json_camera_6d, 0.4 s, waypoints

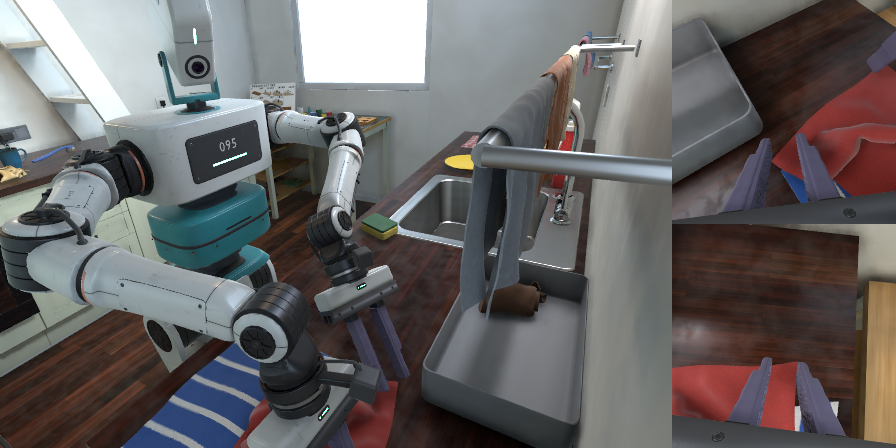R 13 332 455, 29 92 28, -57 40 -72, 32. L 88 244 625, 39 92 -8, -82 30 -49, 32. Base. Camera 1444, -6 -90 -44
{"right": {"position": [0.013, 0.332, 0.455], "rotation": [0.771, -0.053, -0.634, -0.566, 0.398, -0.722], "gripper": 0.032}, "left": {"position": [0.088, 0.244, 0.625], "rotation": [0.425, -0.256, -0.868, -0.819, 0.299, -0.490], "gripper": 0.032}, "base": [0.000, 0.000, 0.000]}

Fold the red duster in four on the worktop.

{"right": {"position": [0.014, 0.346, 0.466], "rotation": [0.772, -0.053, -0.633, -0.566, 0.397, -0.723], "gripper": 0.032}, "left": {"position": [0.086, 0.260, 0.631], "rotation": [0.426, -0.256, -0.868, -0.819, 0.298, -0.490], "gripper": 0.032}, "base": [0.000, 0.000, 0.000]}
